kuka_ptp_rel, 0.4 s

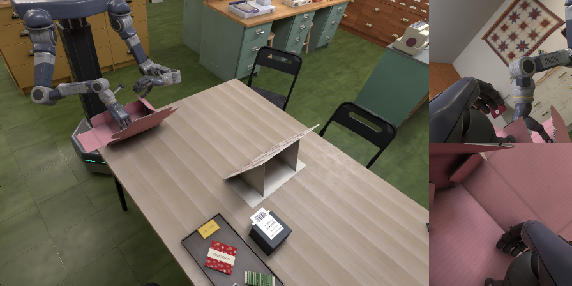R joints 29 46 -70 90 24 -74 35, 549 -66 17, 1 0 -100, 97 23 1, 50, tips 16 14 124, 21 79 125, 4 80 125, -12 80 121, -28 82 109. L joints 27 33 -23 73 106 -88 -81, 503 63 155, 12 -83 -54, 1 55 -84, 50, tips 14 -14 124, 21 -79 125, 4 -80 125, -12 -80 121, -27 -82 110. Torso joints 466. Base. Camera 1569 -466 992, -47 52 -71, 66 74 11

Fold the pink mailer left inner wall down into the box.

R: PTP_REL {A1 -0.03, A2 0.05, A3 0.03, A4 0.01, A5 0.04, A6 -0.06, A7 0.01}
R: GRIP(54.8)
R: SET_index({index_x -0.4, index_y 1.0, index_z -0.2})
L: PTP_REL {A1 5.83, A2 -1.22, A3 2.73, A4 2.29, A5 -0.98, A6 -2.82, A7 1.96}
L: GRIP(48.1)
